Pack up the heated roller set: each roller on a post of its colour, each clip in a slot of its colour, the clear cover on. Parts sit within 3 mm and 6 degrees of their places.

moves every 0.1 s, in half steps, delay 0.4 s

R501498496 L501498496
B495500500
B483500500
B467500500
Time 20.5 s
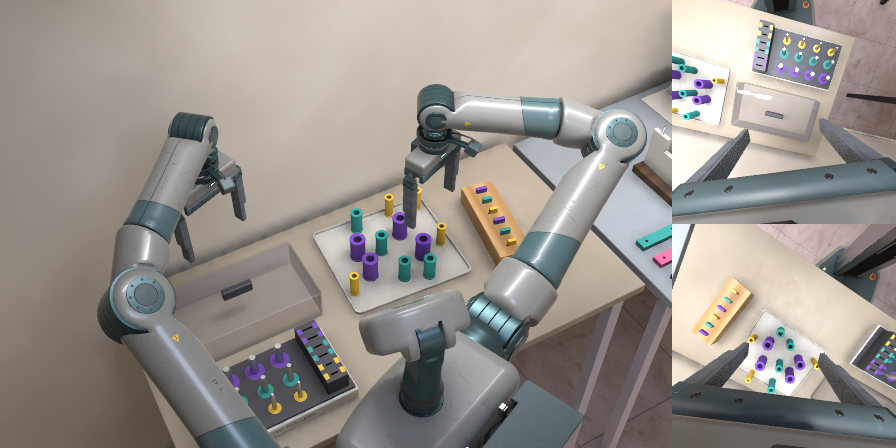C548 R537828558500600500434500425128e619773544 L428811524500600500435500424128e413756441

B454500500
B447500501
R503496495 B447500501
B454500500
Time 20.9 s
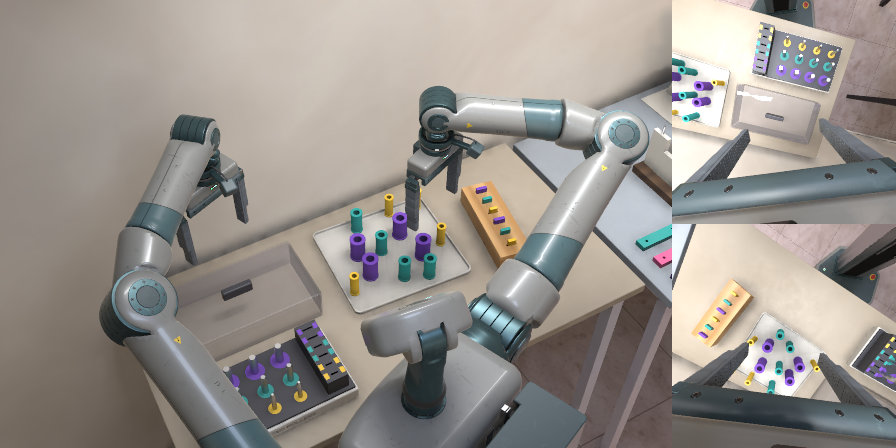C548 R541829554501600499434500425128e625774539 L432811521501600499435500424128e418756437

B468500500
B485500500
hold
hold
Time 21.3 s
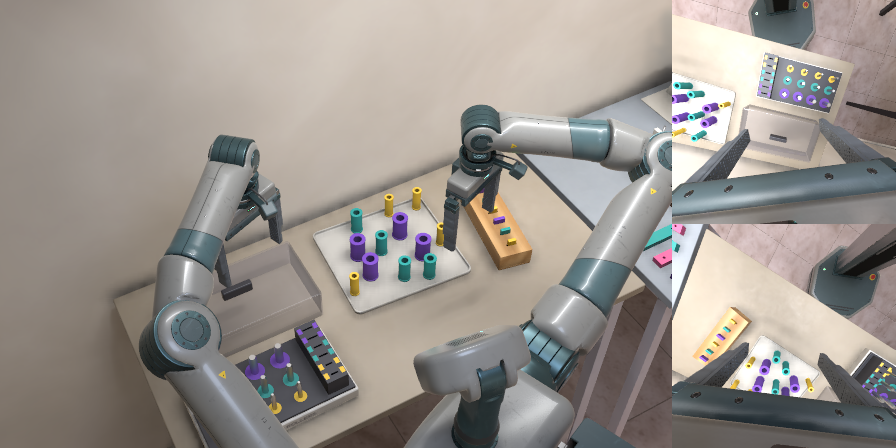C548 R559828538500600500435500424128e641773525 L450810505500600500435500424128e435756422

hold
hold
hold
hold
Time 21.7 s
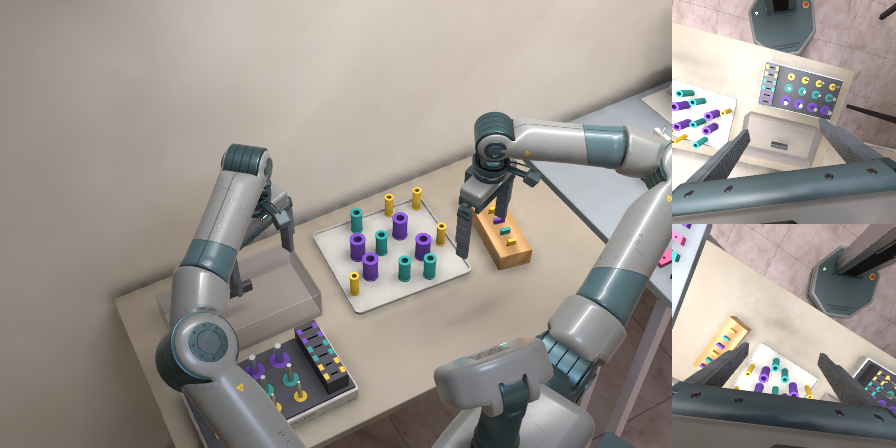C548 R560829537500600500435500424128e643773523 L451811504500600499435500424128e438757420

hold
hold
hold
hold
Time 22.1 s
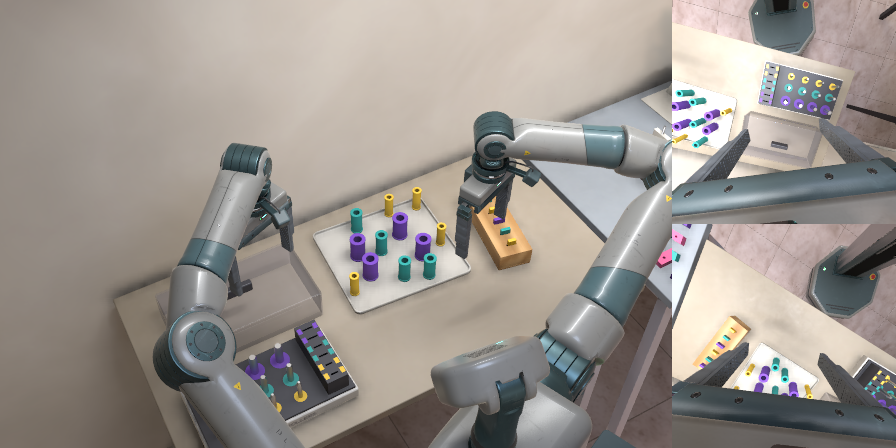C548 R561828537500600500435500424128e644773523 L453810503500600500435500424128e438756420

hold
hold
hold
R501498498
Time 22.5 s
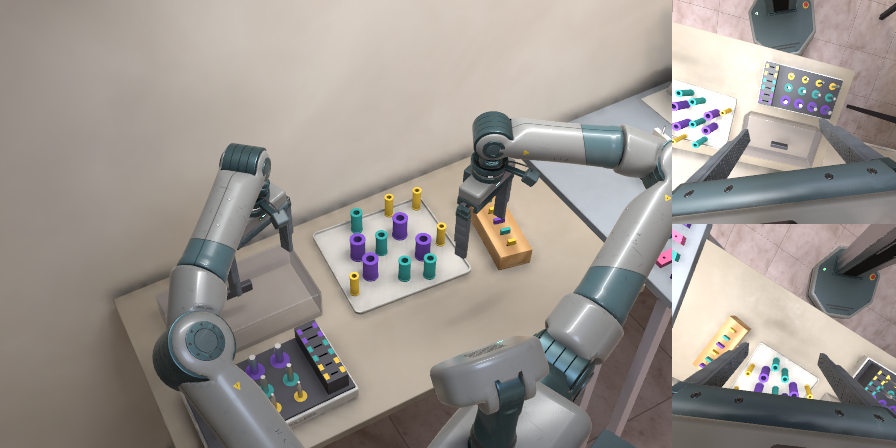C548 R561828537500600500435500424128e643773523 L452811503500600500435500424128e438756420

R502500501499502502500
R504502501
R505504503497504503500
R507508506497506503500e508518502
R508510510497508505500e512524501
R508512510496510507500e512528501
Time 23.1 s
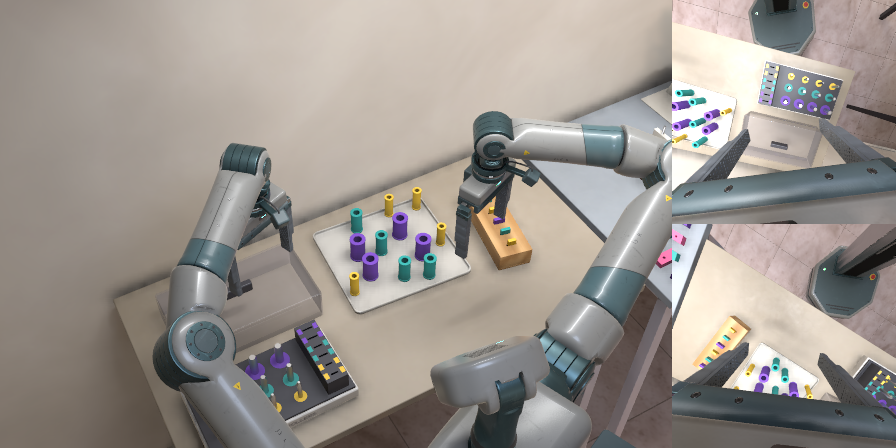C548 R561828537500600500434499425128e644774523 L452810503500600500435500424128e438756420

R509516513496510507500e514538504
R509520513494510507500e513542505
R507524514494510509500e513546505
R502526515492510508500e510554511
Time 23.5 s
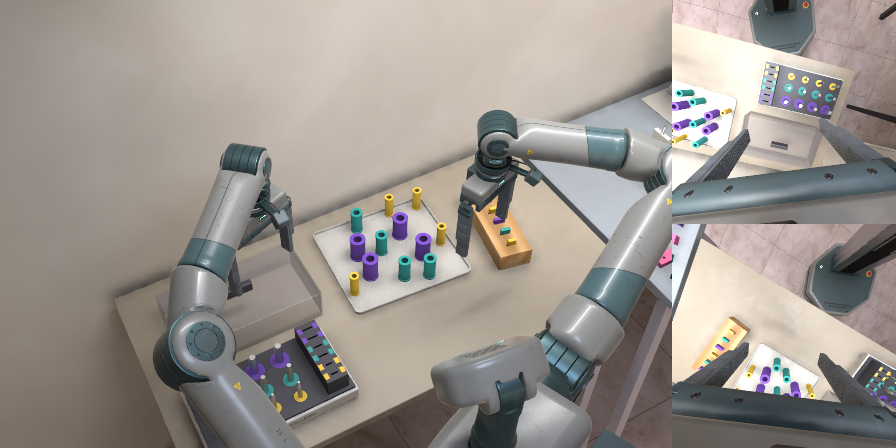C548 R562830539497600498432497427128e645777523 L452811503500600500435500424128e438756420

R498530516491510510500e507560512
R494534515491510510500e502566515
R490536514489510510500e498564516
R484538512489508510500e491568520
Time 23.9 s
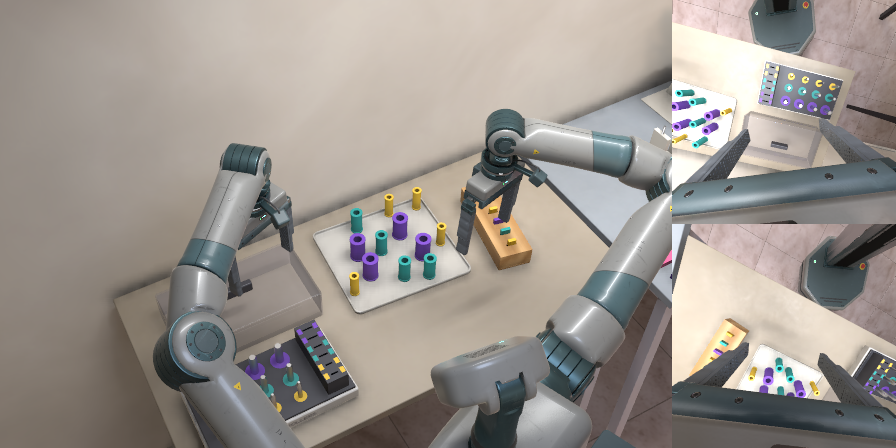C548 R563834542491599494428490432128e649787524 L452810503500600500435500424128e438756420

R476540512489506510500e483570525
R468540512490506508500e476574529
R460540510490504508500e467576533
R453540506490502506500e458574534 Le502504507
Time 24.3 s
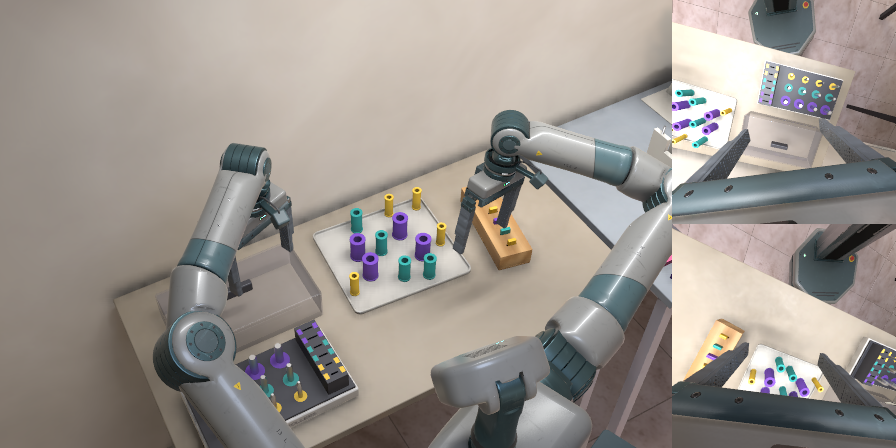C548 R562840545485598488425481437128e649798526 L452811503500600500435500424128e438756420

R447538505490500506500e451570537
R437534502491498504500e442564541
R429532502491496504500e429556543
R425528501493494502500e427546541
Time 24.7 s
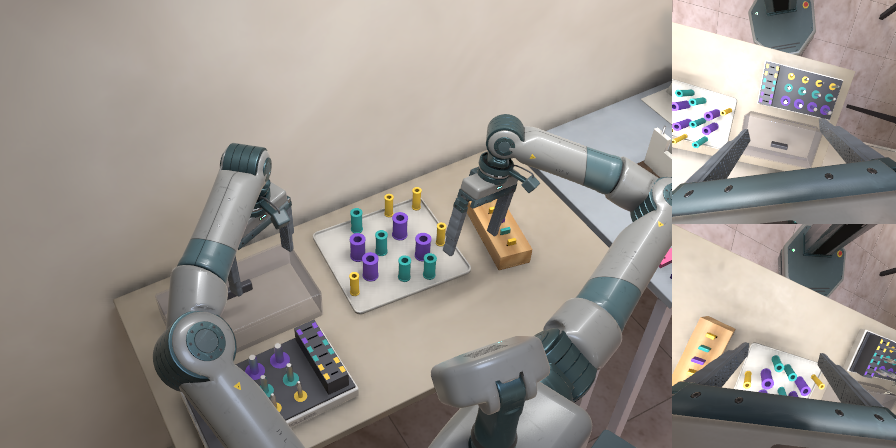C548 R556847547480596482424473441128e645810531 L452810503500600500435500424128e438756420

R422522498496494501500e423536540
R420518496498492499500e420526539
R419512495501492498500e416514538
R417506493503490497500e414506535
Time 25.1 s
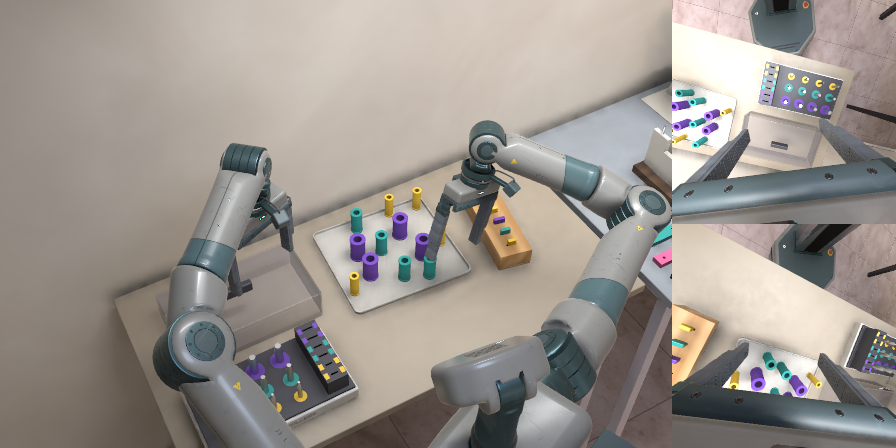C548 R547853548478595477425468442128e637818536 L452810503500600500435500424128e437757420

R419500493505492495500e408500534
R422496492508490494500e411492531
R423492492510490494500e414482527
R427486493510490492500e417472524
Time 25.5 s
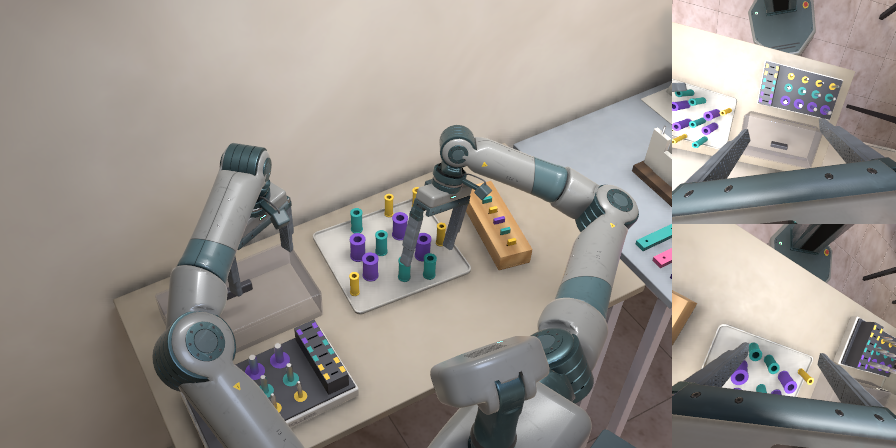C548 R532857548480594473428467439128e620823544 L452810503500600500435500424128e438756420

R431482494512492493500e414466521
R437480496513494491500e421466517
R443478495515494491500e424462513
R447476496515494491500e431458509 Le503504505
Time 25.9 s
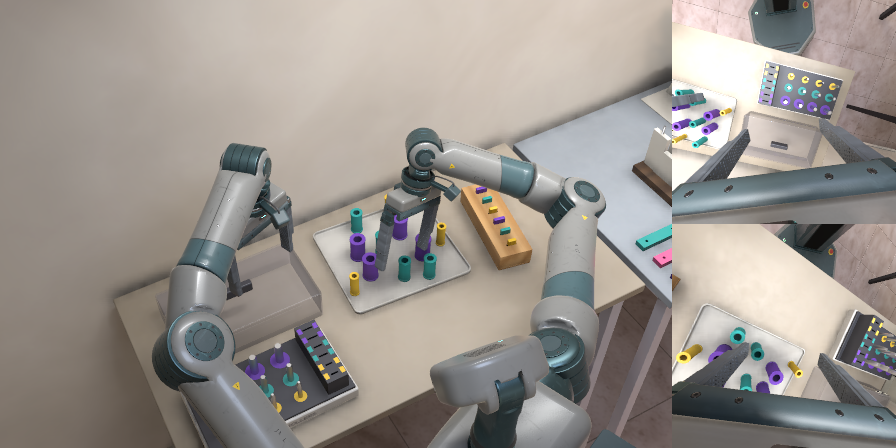C548 R518857548485596476431472434128e605820549 L452811503500600500435500424128e438756420

R453474498517494492500e436456506
R459474500516494494500e441454503
R463474501514496493500e450460501
R469476500514498495500e452462500
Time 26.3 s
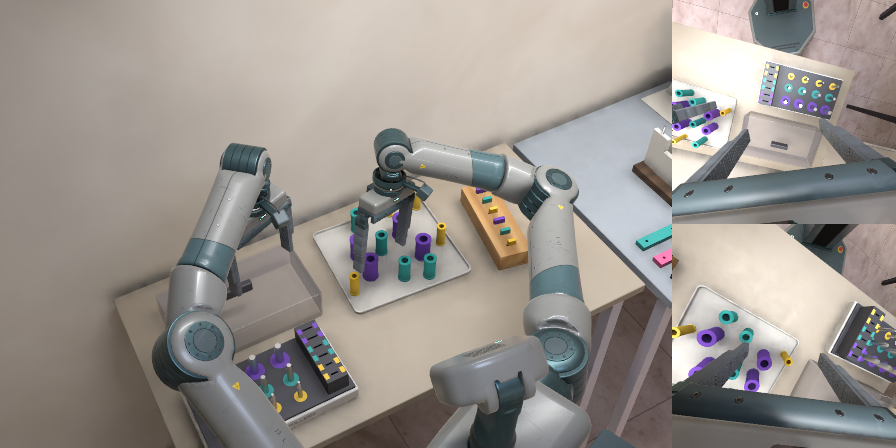C548 R507854547491598483432481429128e592813552 L452810503500600500435500424128e438756420

R473476501512498495500e461462498
R479478501512498495500e466466497
R481480501509498496500e472470497
R485484500509500496500
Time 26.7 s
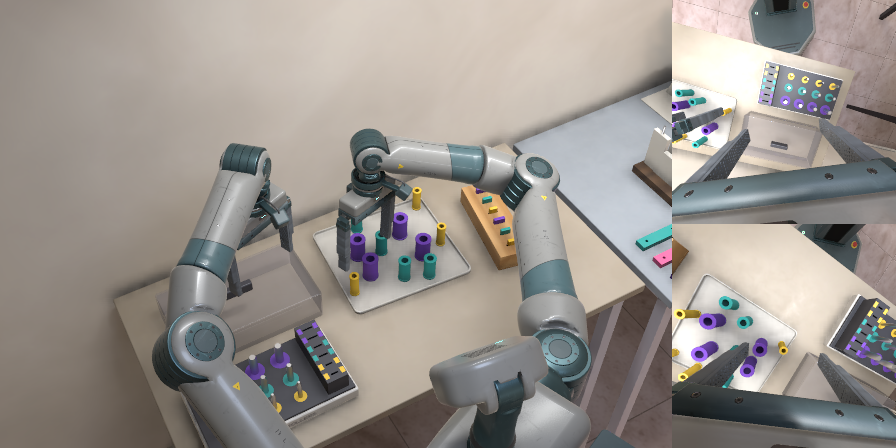C548 R500850548496600491434491426128e583806552 L452810503500600500435500424128e438756420

R490488499507500498500
R494490498
hold
hold
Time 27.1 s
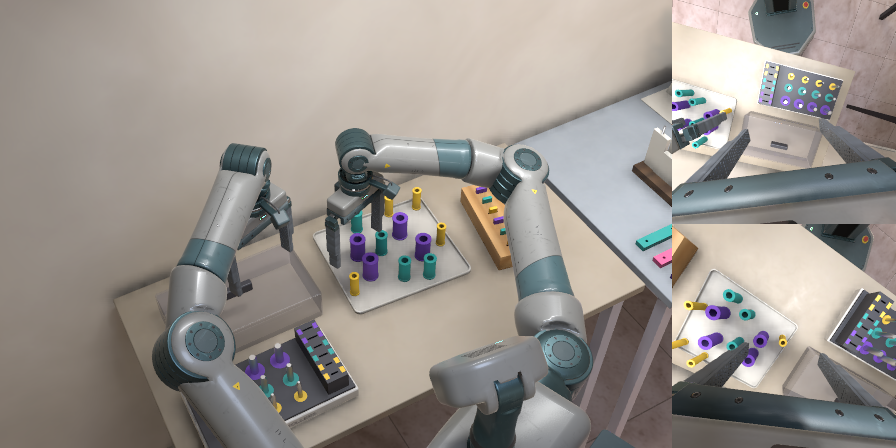C548 R496847548499600497434497425128e578800552 L452810503500600500435500424128e438756420

hold
hold
hold
R501498496
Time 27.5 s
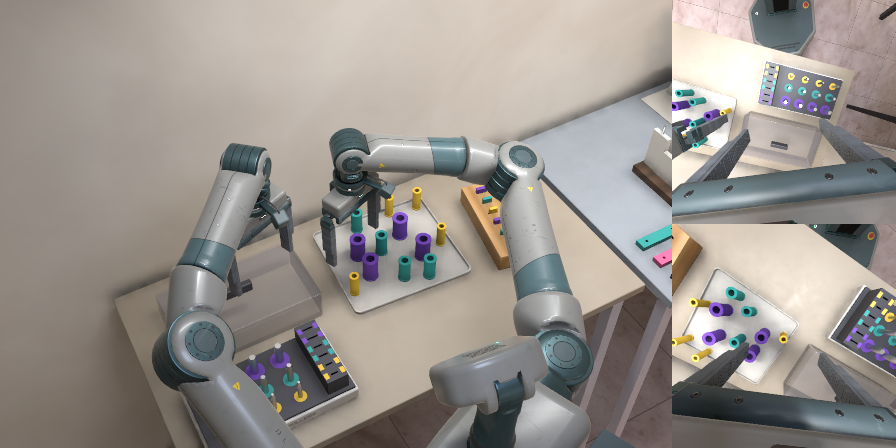C548 R495846549500600500434500425128e577799552 L452810503500600500435500424128e438756420

R502496494
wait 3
R499508496500500500460 L503486472
R499520496500502500460 L508472444
R501530496502502501460 L511454412
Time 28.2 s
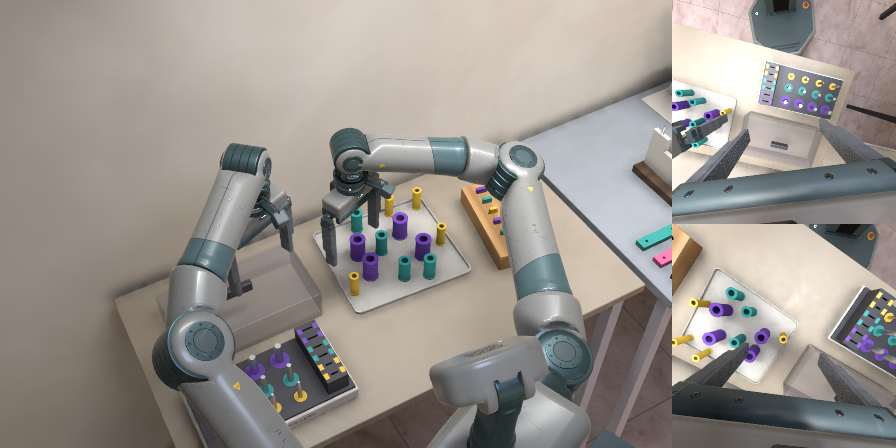C548 R495845548500600500434500425128e577799552 L452810503500600500435500424128e438756420

R501532496502504501460 L514444390
R501534496502504501460 L515438378e469454405
R499538496500504500486 L518436375
R501544496500504500500 L518436375
R499544498500504500500 L518436375
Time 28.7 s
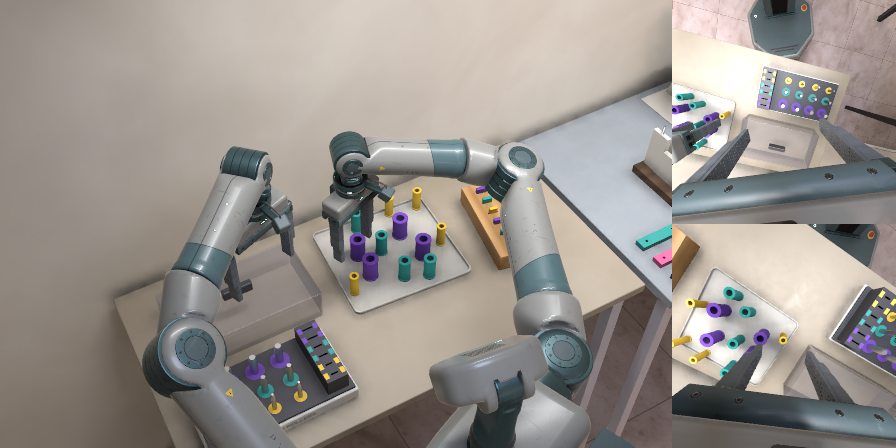C548 R495849548500600500434500425065e578801552 L453806494500600500435500424128e433751409

R501542498500504500500 L516436374
R501538498 L516436374e488468402
R501534498502504501500 L517436372
R501530496 L519436373
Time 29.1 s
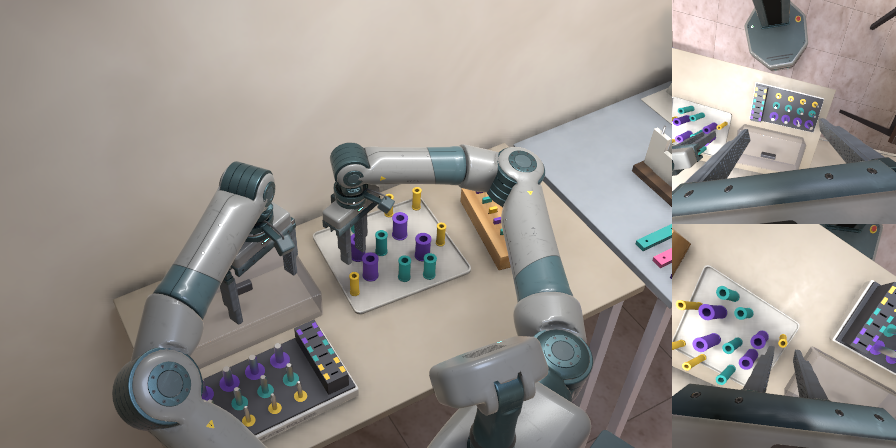C548 R495856548500600500432500427035e579805552 L456795473499600501435500424128e428743391

R501526496 L519436373
R499522498500502500500 L517438378
R499518498 L515444388
R501514498 L513450404
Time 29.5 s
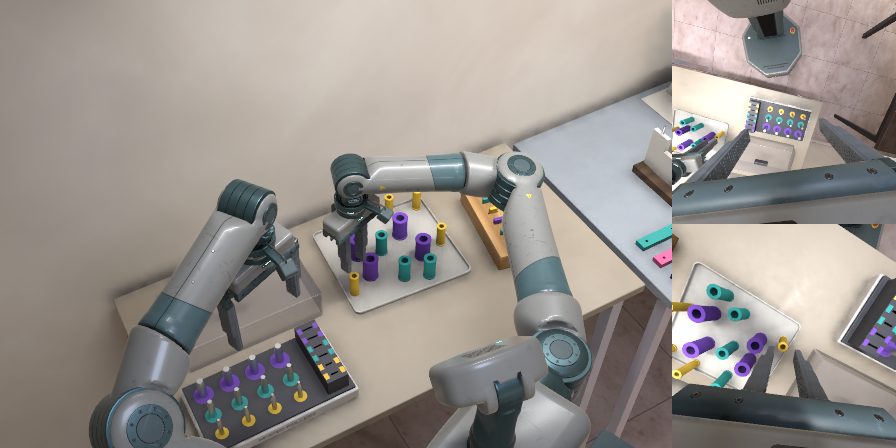C548 R495863548500600500430500428035e579808552 L459785452500600501435500424128e427738374

R501510498 L509462428e508492446
R501508498e498498499 L507474450e507494465
L505486472
hold
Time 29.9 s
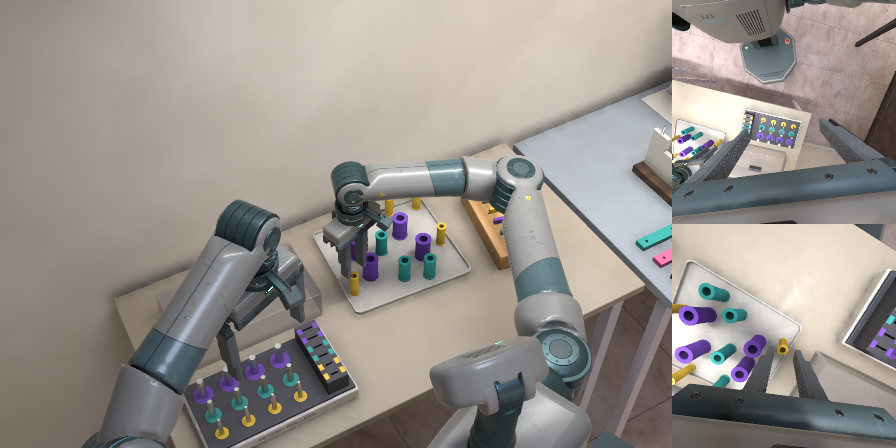C548 R495867548500600500429500429035e579810553 L462775432500600501435500424128e427736359

L502498494500500500500
hold
hold
hold
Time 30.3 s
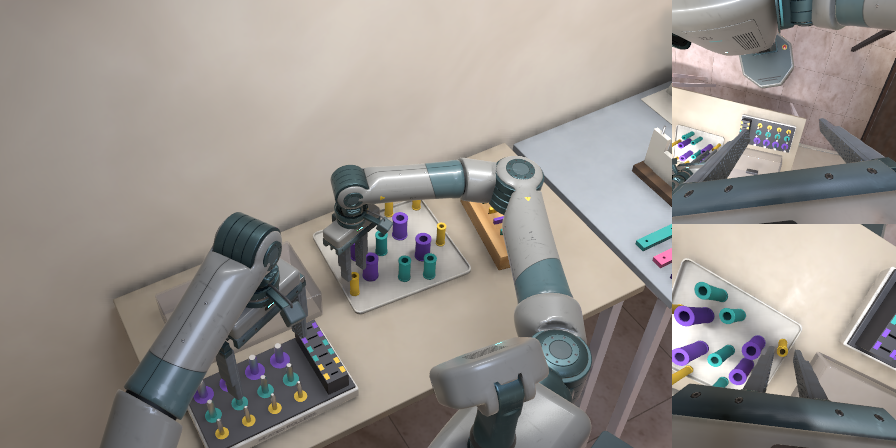C548 R495869548500600500429500429035e579809552 L463771424500600500435500424128e428735354

hold
hold
L502498494
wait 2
L501498496
hold
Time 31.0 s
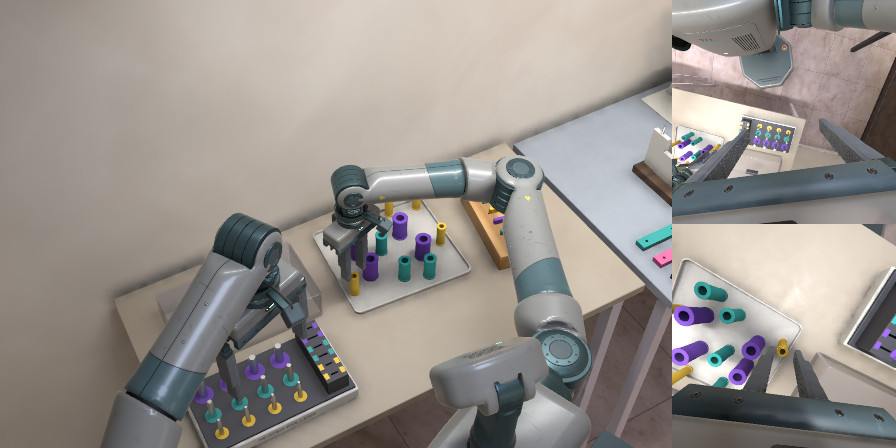C548 R495869548500600500429500429035e579809552 L463770424500600500435500424128e428734353

hold
R502508501
R503520503
R503532503
R502540501
R501538498
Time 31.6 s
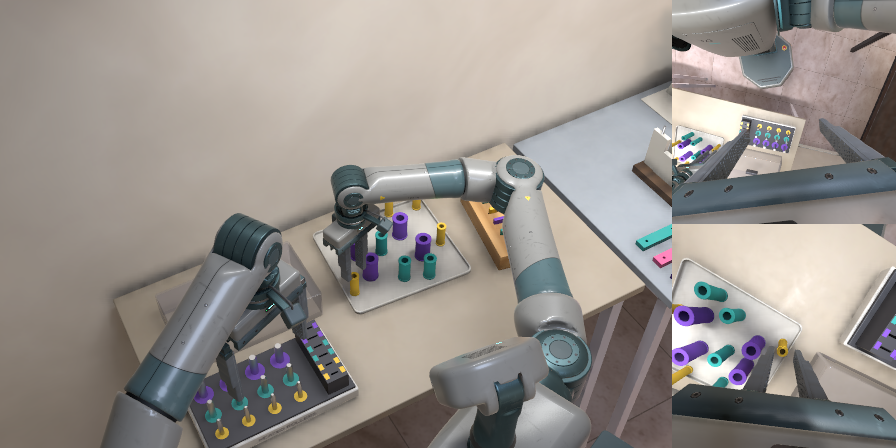C548 R495869548500600500429500429035e579809553 L463770424500600500435500424128e428734353

R501534498
R501522498
R501512498
hold
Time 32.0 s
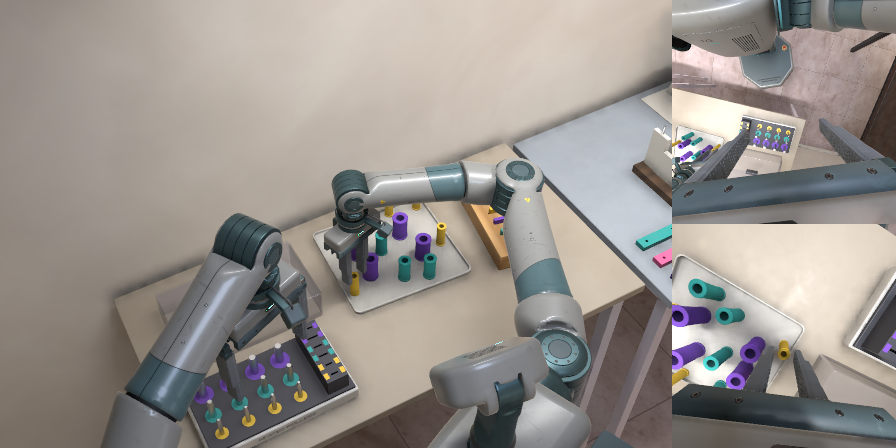C548 R495875549500600500429500429035e580812553 L463770424500600500435500424128e428734353

hold
hold
R501498498500500500464
hold
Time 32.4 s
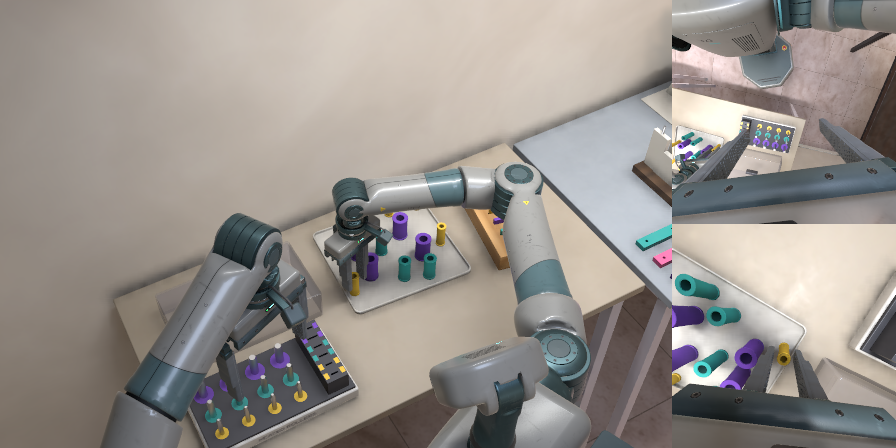C548 R495879549500600500429500429035e580814553 L463770424500600500435500424128e428734353

hold
hold
R501484496
R501458496
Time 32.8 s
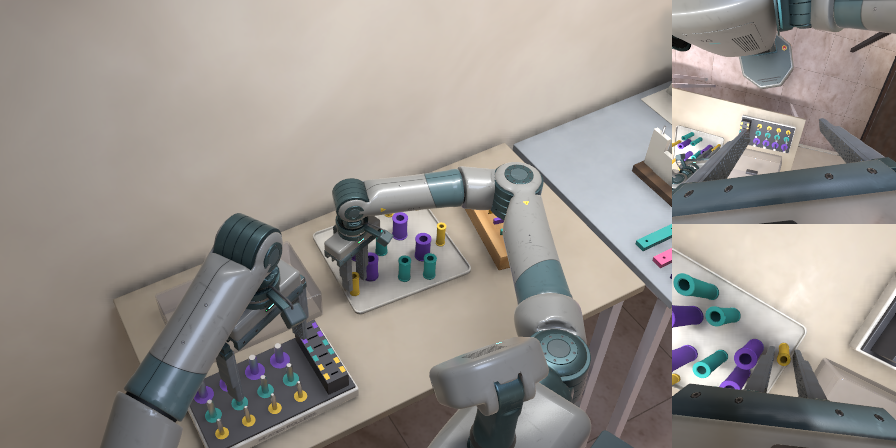C548 R495879549500600500429500429021e580814553 L463770424500600500435500424128e428734353

R501424498
R501392498
R490380483
R474388458
R452414430e434452493
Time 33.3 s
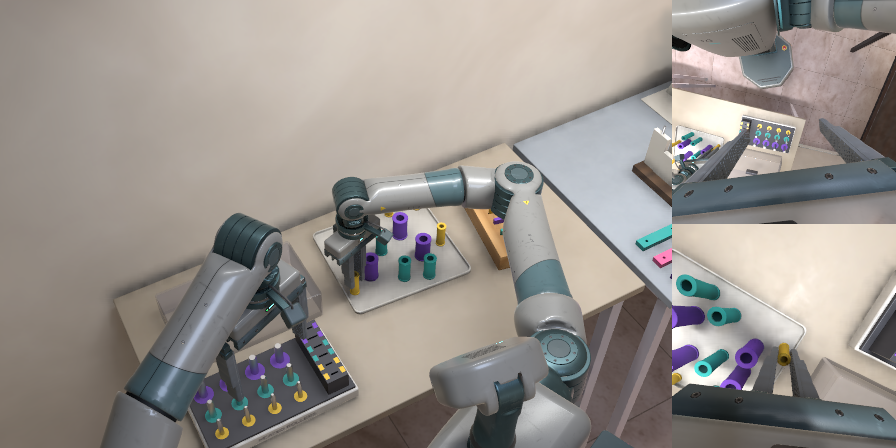C548 R495875549500600500429500429021e580812553 L463770424500600500435500424128e428734353

R435444409
R426468396
R422484389
R422492387
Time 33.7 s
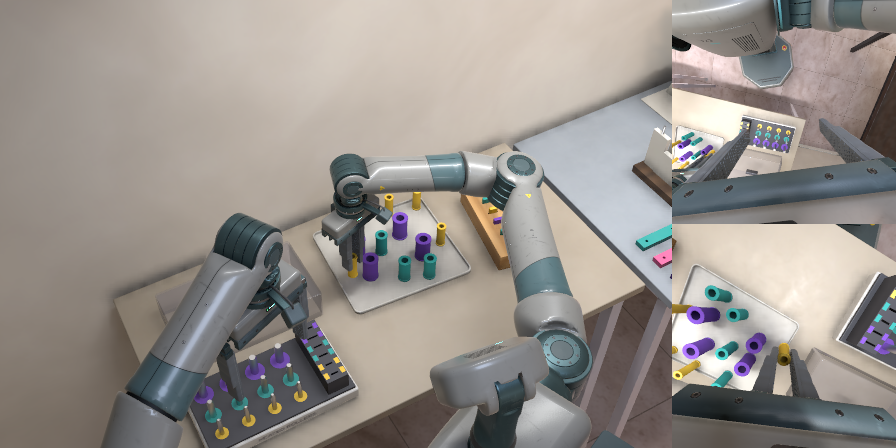C548 R493857545500600500429500429021e574803552 L463770424500600500435500424128e428734353

R422496387
R422498387e395490468
R422498389e392486461
R420498388
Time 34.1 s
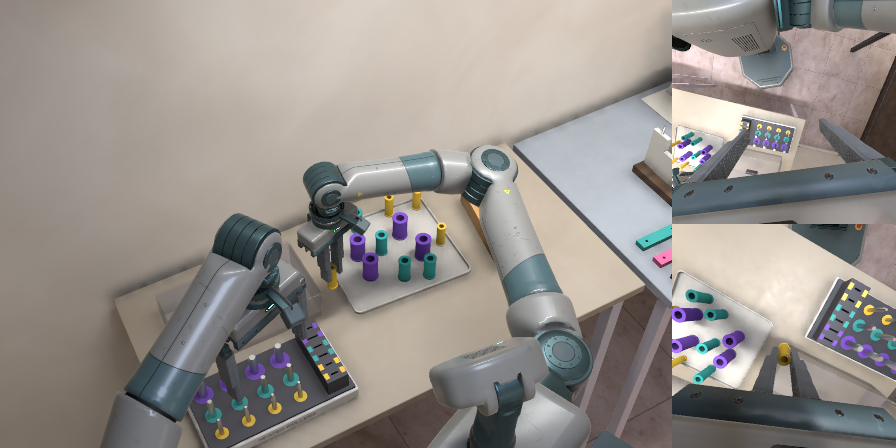C548 R480851528501600501429501429021e557799549 L463770424500600500435500424128e428734353

R420498388
R422498387
R422498389
R424498389
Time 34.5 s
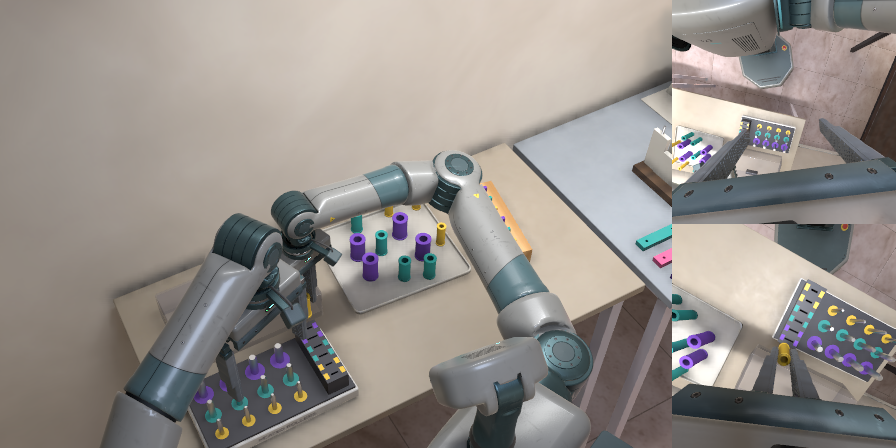C548 R466851509501600501429501429021e539797543 L463770424500600500435500424128e428734353

R422498389 L502498499
R424498389
R424498389e408490416
R428498396
